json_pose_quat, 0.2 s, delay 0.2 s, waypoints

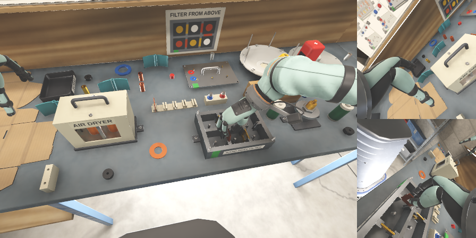R 378 -213 929, 4 -7 -100, -1 100 -7, 0, tips 13 33 104, 20 44 105, 5 45 105. L 459 260 1076, 0 0 -100, -100 1 0, 81, tips 13 10 103, 18 -89 104, 3 -90 105. Base. Head -10 46. Camera 142 -15 1349, 58 -13 -81, -18 -98 3
{"right": {"position": [0.378, -0.213, 0.929], "rotation": [0.018, -0.007, 0.999, -0.035], "gripper": 0.000, "thumb": [0.013, 0.033, 0.104], "index": [0.020, 0.044, 0.105], "middle": [0.005, 0.045, 0.105]}, "left": {"position": [0.459, 0.260, 1.076], "rotation": [0.000, 0.704, -0.710, 0.000], "gripper": 0.081, "thumb": [0.013, 0.010, 0.103], "index": [0.018, -0.089, 0.104], "middle": [0.003, -0.090, 0.105]}, "base": [0.000, 0.000, 0.000], "head": [-0.183, 0.801]}

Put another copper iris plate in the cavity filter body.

{"right": {"position": [0.378, -0.212, 0.927], "rotation": [0.021, -0.007, 1.000, -0.018], "thumb": [0.014, 0.041, 0.102], "index": [0.019, 0.040, 0.103], "middle": [0.005, 0.041, 0.103]}, "left": {"rotation": [0.001, 0.708, -0.707, 0.000]}, "base": [-0.001, 0.000, 0.000], "head": [-0.180, 0.802]}
